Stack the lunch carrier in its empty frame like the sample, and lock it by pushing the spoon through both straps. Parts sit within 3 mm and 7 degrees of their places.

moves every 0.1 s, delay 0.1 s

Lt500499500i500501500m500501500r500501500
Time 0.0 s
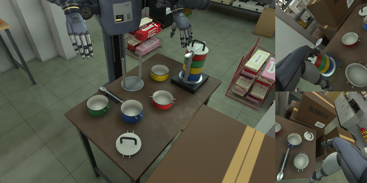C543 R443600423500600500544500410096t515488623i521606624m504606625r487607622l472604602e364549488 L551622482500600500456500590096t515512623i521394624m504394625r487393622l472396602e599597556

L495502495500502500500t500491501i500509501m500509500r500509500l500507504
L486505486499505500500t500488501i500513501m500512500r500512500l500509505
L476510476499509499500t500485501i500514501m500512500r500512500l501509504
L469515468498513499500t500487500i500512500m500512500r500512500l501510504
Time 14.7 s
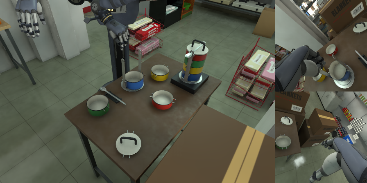C543 R395585437500600500511500401096t515488623i521606624m504606625r487607622l472604602e342534525 L475624466520598492424521561000t516447619i524444625m504451622r489453620l473447608e520554480

L500523500t498510503i498500501m500496502r499497501e500528492
L500530500t498509503e501535491
L501538500t498508502e500538492
L500543500e498540494
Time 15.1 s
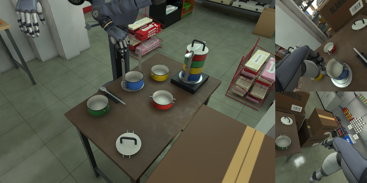C543 R395585437500600500511500401096t515488623i521606624m504606625r487607622l472604602e342534525 L475635465520598492424521561000t515455621i522443626m504448624r488450621l473446609e520568476

L500547500t500495498i500504498m500501500l500501500e497541496
Re501499500 L500549500t500504502i500505500m500502501r500499501e498545498
L500550501e500548501
L500548501t500504502e500548504
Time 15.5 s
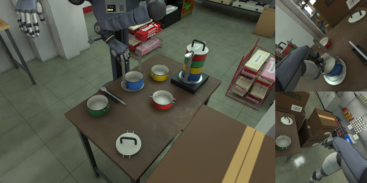C543 R395585437500600500511500401096t515488623i521606624m504606625r487607622l472604602e342534525 L475656465521598492424521561000t514459622i522446626m504448625r488449622l473447609e519587476

L500540500t500500501e502539505
L501530500499501500500t500498501e502531506
L501516500t500497500
L501507501t501495498i499503498m500499500
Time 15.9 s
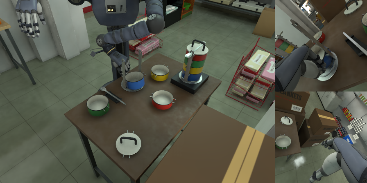C543 R395585437500600500511500401096t515488623i521606624m504606625r487607622l472604602e342533525 L475670465521597491424522562000t514461625i522449626m504452624r488449622l473447609e519600478

L501500499t503478490i498512495m500504498
Lt505464480i498520490m500509496
L501500499t507460474i498522487m501511494
hold
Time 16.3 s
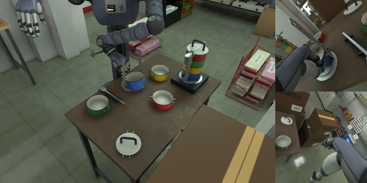C543 R395585437500600500511500401096t515488623i521606624m504606625r487607622l472604602e342534525 L475670465521597491425522562000t512455622i520451625m503452624r488449622l473447609e519600477

Lt508466477i499521488m503509495
Rt500501500i500499500m500499500r500499500 Lt506475484i499516492m502507496
Rt500509501i500491501m500491500r500491500l500493504 L500494501t504483490i500512495m501505498e497491498
Rt500512501i500487501m500488500r500488500l500491505 L500485503t502491494i501508497m500504498e495480496
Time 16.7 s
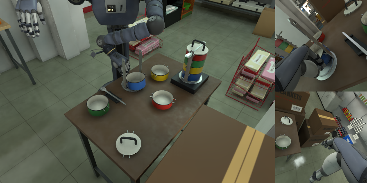C543 R395585437500600500511500401096t515489623i521604625m504605625r487606622l472604602e342534525 L475670465521597491424522562000t512452620i521451625m503451624r488449622l473447609e519599477

Rt500515501i500486501m500488500r500488500l501491504 L499477504t500501499i499501500m501501500e497472495
Rt500513500i500488500m500488500r500488500l501490504 L499473505t498514504i499493503m501498501e498471496
Rt500512500i500489500m500488500r500488500l500492502 L501468505501502500500e502469497
Rt500513500i500490500m500488500r500488500l500487501 L504461505501504501500e508466498
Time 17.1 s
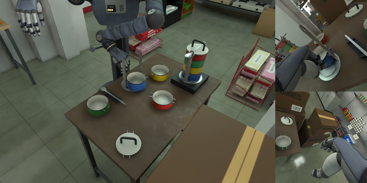C543 R395585437500600500511500401066t515507624i521586626m504589625r488589622l473591608e342533525 L475660467520597491425521562000t514449617i523452625m503451625r488449622l473447609e518586476

Rt500512500i500489500m500488500r500488500l500488500 L508454505501506502500i501496501e512453501
Rt500510500i500488500m500488500r500488500l500488500 L511450505501507502500t498511503e514437505
Rt500509500i500489500m500488500r500489500l500493500 L517450504502508502500t497511503i502496501e519428513
Rt500504500i500494500m500495500r500495500l500495500 L525453503503509503500t497511503i502495502e534435519
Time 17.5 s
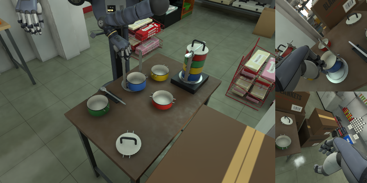C543 R395585437500600500511500401037t515520624i521572626m504573625r488573622l472575609e342533525 L479640469517598490430519569000t514450617i523453625m503451625r488449622l473447609e525562478

Rt500503500i500497500m500496500r500496500l500496500 L533458501503511503500e554458522
Rt500500499i500498500m500499500 L540462497503512503500t496511503i502494502e568476526
Rt500507498i500495499m500497499l500498500 L545467495503512503500
Rt500502500i500500499m500499500 L546468495503512504500
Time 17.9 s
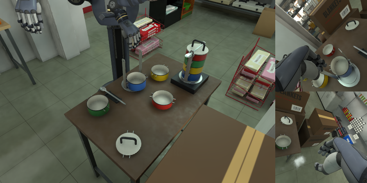C543 R395585437500600500511500401028t515524624i521567626m504568625r488568622l472571609e342534525 L490625469512599492440513579000t514451616i524452625m503452624r488449622l473447609e543550486

Rt500505499i500498499m500498499 L547470496503512503500m500498501
Rt501510498i500495499m500497499 L548473497503511503500t497504501i499501500
Rt500499501i500502501m500501501 L550477497503509502500t500485493i498511496m501505497
Rm500502501 L552481497502507501500t504469484i496519491m501510494e551516559
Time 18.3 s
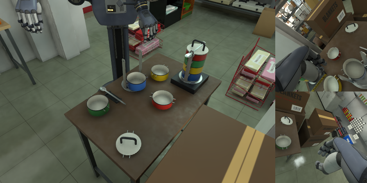C543 R395585437500600500511500401015t516533622i521562624m504565624r488568622l472570609e342534525 L513611468504600495456506590000t511460619i525448626m503450625r488449622l473447609e580550513

L554484498501505501500t506466479i496520489m501511493e543521559
L554487499501504501500t504477487i500511494m502511494e536526557
L554489499502504501500t504487493i503503499m502511494
Rt500499500 L554490498502505501500t503496498i504498502m500510495
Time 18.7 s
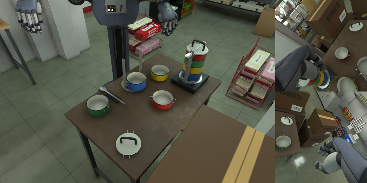C543 R395585437500600500511500401025t515527625i521567626m504568625r488568622l472570609e342534525 L533605467502600496462504592000t509449616i519461620m504446627r488449622l473447609e593558531

L554489498501505500500t502503502i504494503m501507497
L554489499501505500500t501511504i502490504m501505498
L552490499501505500500
L550491499501504500500i499496501
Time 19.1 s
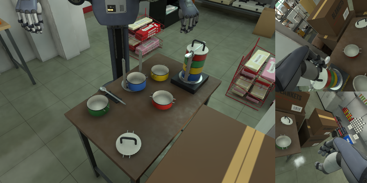C543 R395585437500600500511500401026t515526624i521567626m504568625r488568622l472570609e342534525 L559600466501600499469501595000t510456618i524452625m503448626r488449622l473447609e601572553

L542492499501503500500t500502501
L530494499501503500500t501484494i498509496m501506497
L517496499t503470484i497518491m501510494
Lt504470482i497517491m501511494
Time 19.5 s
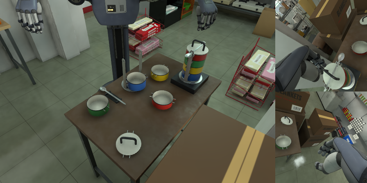C543 R395585437500600500511500401026t515526624i521567626m504568625r488568622l472570609e342534525 L575597466500600500474500597000t511455619i522455624m504449625r488449622l473447609e601576559

L501500500500500500500t500512504i501492504m501501500
Lt500514505
L500500500t500513505
Lm501502499
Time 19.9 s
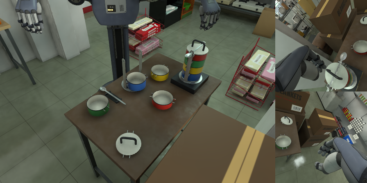C543 R395585437500600500511500401026t515526624i521567626m504568625r488568622l472570609e342534525 L575596466500600500474500597000t509460620i522451625m503448626r488449622l473447609e601576559

R497500501500501500500 Lt501503501
R492500502500502499500 Lt502502501
R488501503499503498500 Lt503501501i499500500
R484503504499504497500
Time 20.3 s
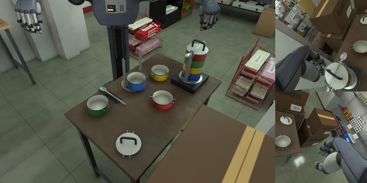C543 R393585438501600500509500400026t515526624i521567626m504568625r488568622l472570609e340536527 L575597466500600500474500597000t511464622i522449626m504449626r488449622l473447609e601576559

R480505505500506497500e489512512 Lt503495498i499506498m500503498
R478506506500507496500e488514514 Lt504479491i498514494m501507496
R478508507499507495500e486519515 Lt506466482i498521489m501511494
R479512508500506494500e485524515 Lm501509495
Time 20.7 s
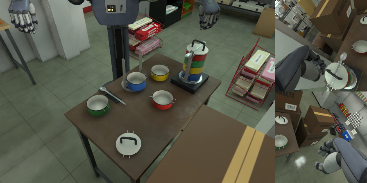C543 R385587440507600499500499400026t515526624i521567626m504568625r488568622l472570609e335542533 L575596466500600500474500597000t513459620i520453624m504452624r488449622l473447609e601576559

R481515509500506493500 Lt505479490i500514493m501506497
R485518508500506493500 Lt504488494i500508496m501504498
R491521507501505492500 Lt503495497i502504498m501502499
R499524506501503491500e488538504 Lt501504500i502500500m500499500
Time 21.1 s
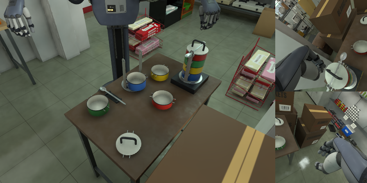C543 R378594443517599497491499400026t515526624i521567626m504568625r488568622l472570609e328556538 L575596466500600500474500597000t512457620i521453624m503452624r488449622l473447609e601576559

R507525504501502491500e490542498 Lt500508502i501497501m500498501
R516525503502500491500e493543491
R525524501502497491500e495543486
R535521499501495492500e500544481 Lt503484494i498509496m501505497
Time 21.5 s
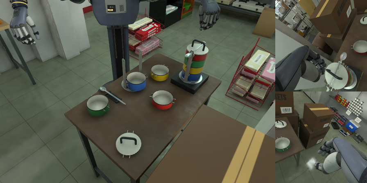C543 R383604445531595499490502401026t515526624i521567626m504568625r488568622l472570609e325574535 L575596466500600500474500597000t513464621i523450625m503450625r488449622l473447609e601576559

R543518499500493493500e504540473 Lt505468484i497518491m501509494e500500501
R550514499500491494500e507535468 Lt506465480i497520489m501511494
R556508500498489495500e512529463 Lt505477487i499515492m501507496
R560504502498488497500e515523459 Lt504486492i500510495m500506497
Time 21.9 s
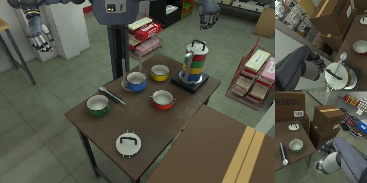C543 R402611445540592503502503400026t515526624i521567626m504568625r488568622l472570609e328590521 L575597466500600500474500597000t513455619i520453624m506450625r488449622l473447609e601577558

R561501505497487500500e520515455 Lt502494496i502506498m498504498
R561497508496486501500e522507455 Lt501502500i501501500m500501500
R559495511495486503500e522500457 Lt500511503i499494502m500499501
R555494514494486504500e526494458
